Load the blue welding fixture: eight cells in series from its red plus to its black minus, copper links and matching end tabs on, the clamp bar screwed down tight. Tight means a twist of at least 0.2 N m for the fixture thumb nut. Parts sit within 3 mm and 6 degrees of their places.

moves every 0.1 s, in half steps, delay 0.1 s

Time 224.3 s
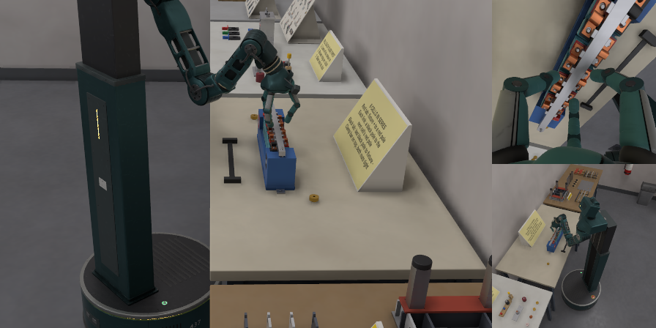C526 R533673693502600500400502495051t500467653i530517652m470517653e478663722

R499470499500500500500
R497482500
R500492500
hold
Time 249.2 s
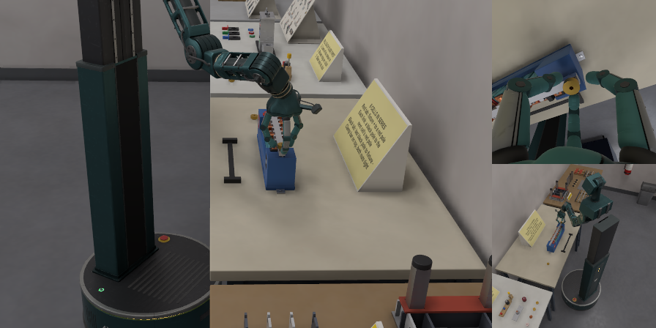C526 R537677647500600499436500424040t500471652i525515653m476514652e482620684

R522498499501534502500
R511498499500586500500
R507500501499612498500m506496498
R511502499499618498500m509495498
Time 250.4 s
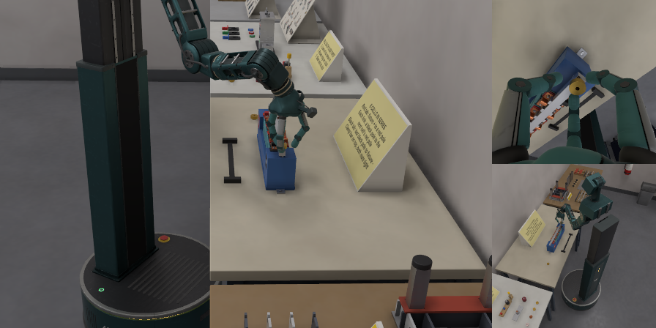C526 R535677650499600499410499457037t500471652i525515653m480511650e478626690

R525498487504424500500m495503502
R532498496503470501500
R522498499500534500500
R511500499499586498500
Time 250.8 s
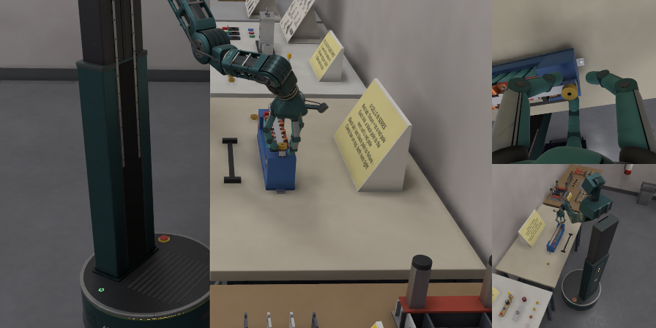C526 R539677647499600500435499424045t500471652i525515653m470517654e484619684

R507500501499612498500m507496498
R511500499499618498500m509495498
R516502487499618498500m511494497
R514500483498604496500m512493497
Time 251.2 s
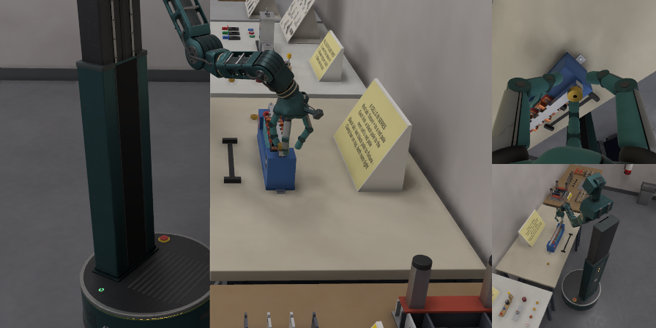C526 R540677646498600501400499491047t500471652i525515653m468518654e478627693

R502498508498532496500m513493496
R483498536499452498500m511493496
R464500531500404500500
R462500509500386500500
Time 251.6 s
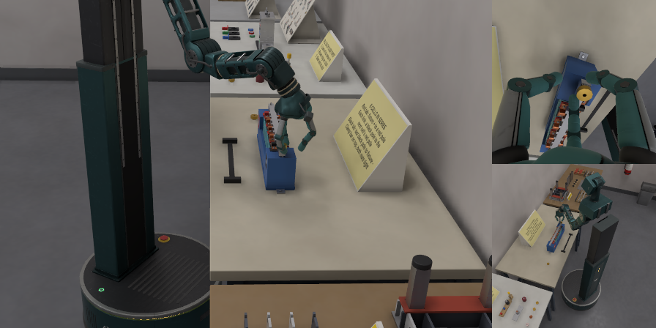C526 R539677650499600500400499497037t500471652i525515653m480512650e476630695

R481500490502380499500m498501501
R501500481504390498500m494503502
R509498488504430498500
R505498497502472499500m495503502
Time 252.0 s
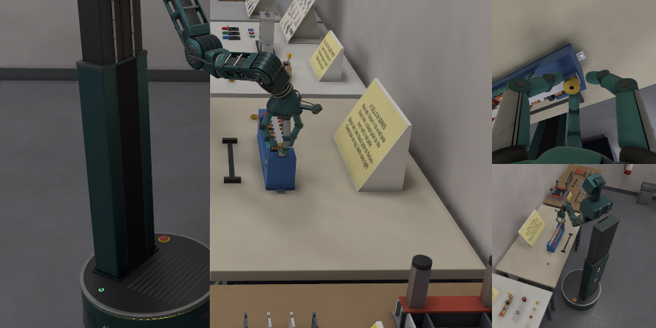C526 R536677647500600500432500427039t500471652i525515653m478513651e481621685

hold
Rm499501501
hold
hold
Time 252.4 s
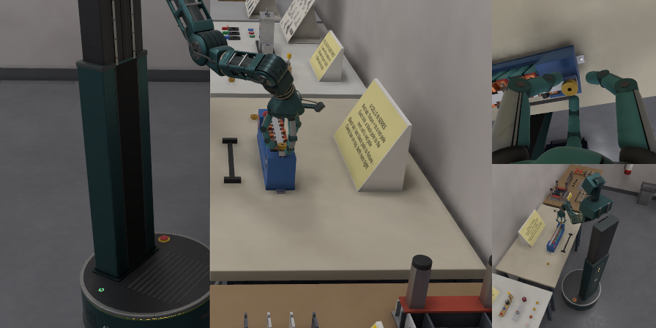C526 R536676648500600500436500423042t500471652i525515653m475515653e482620684

R517502498500496500500
R529502498500498500500
R524500498500538500500
R512500498500584500500
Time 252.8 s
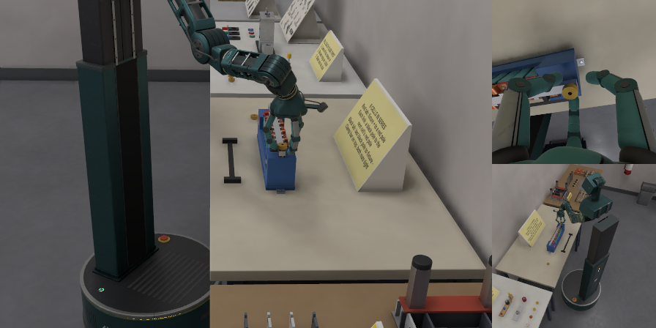C526 R539677647500600500435500424045t500471652i525515653m470517654e484619684

R507500501500610500500m507496498
R510500497499618498500m509495498
R514500488497618499500m511494497
R513500482497604499500m512493497
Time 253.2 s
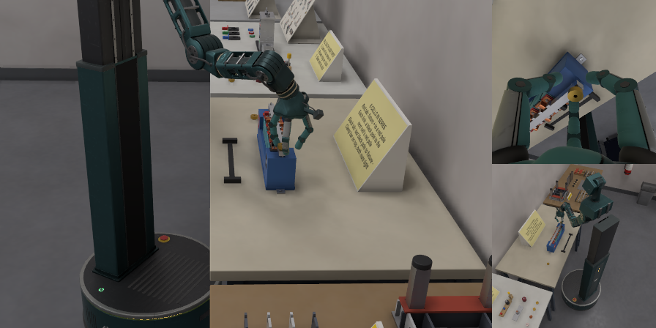C526 R540677646499600501400499491047t500471652i525515653m468519654e478627693

R502500508498532496500m513493496
R483500536498452496500m511493496
R465500532500402500500m507496497
R462498509500384500500m502499499
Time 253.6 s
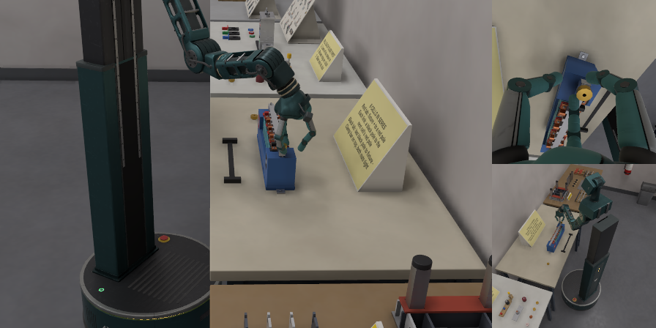C526 R539677650500600500400500497037t500471652i525515653m480512650e476630695

R481500490502380499500m496502502
R504500482502388499500m494503503
R525498487502422499500m494503502
R532498496502470499500
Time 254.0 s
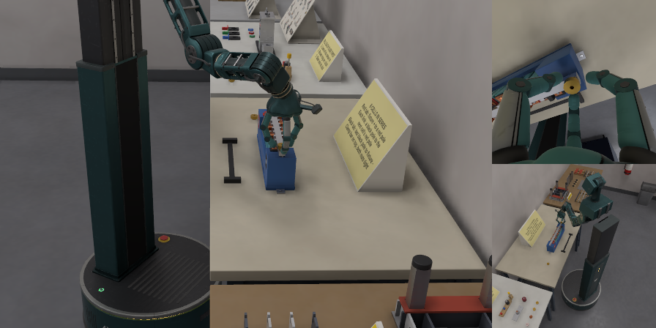C526 R536677648500600499432499426040t500471652i525515653m477513652e482620684

R522500499501534502500
R511498499500586500500
R507500501499612498500m507496499
R512500496499618498500m509495498
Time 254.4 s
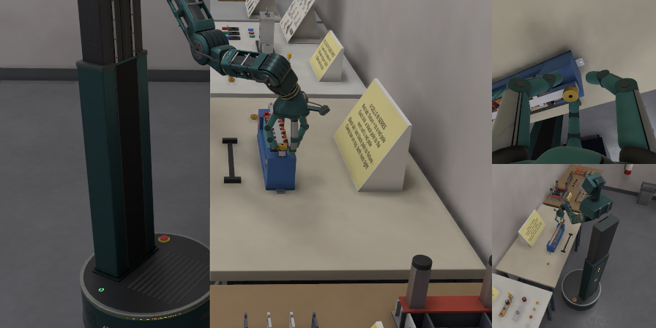C526 R539677647498600500408499460047t500471652i525515653m468519654e480624689

R516500487499618498500m510494498
R514500483498604496500m512493497
R500500509498534496500m513493497
R483500536499454498500m512493496
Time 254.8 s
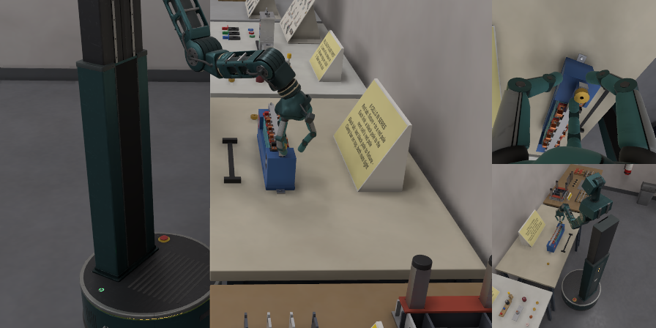C526 R541677645499600501403499523043t500471652i525515653m473516653e478629695

R465500532500404500500
R464498508499384498500m501499499
R480500488501380497500m496502501
R504500482502390499500m494503502
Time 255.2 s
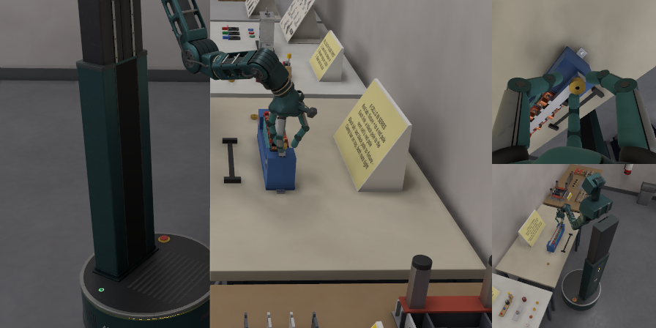C526 R535677649500600499416499446037t500471652i525515653m480511650e477626690

R525498487503426501500m495503502
R532498496503470501500
R522498499500532500500m498501501
R511500499500584500500
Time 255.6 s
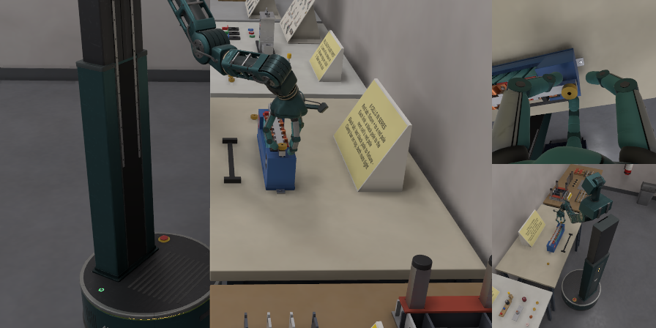C526 R539677647499600500430499428046t500471652i525515653m469518654e484619684

R507502501500612500500m507496498
R511502499499620498500m509495498
R515500490498620496500m510494497
R514500483498604496500m512493497
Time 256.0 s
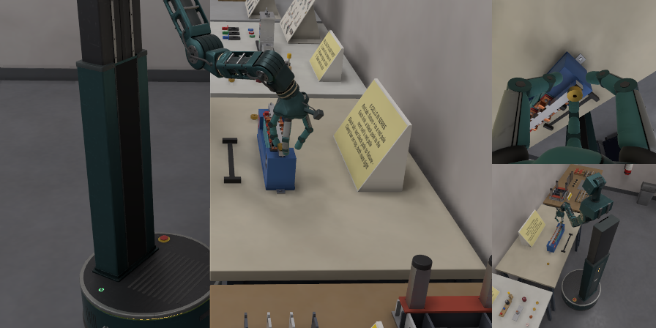C526 R540677646498600501400498501046t500471652i525515653m468518654e478627693

R502498508498532496500m512493496
R483500536499454498500m511494497
R465500532500404500500
R464498508499386498500m501500500
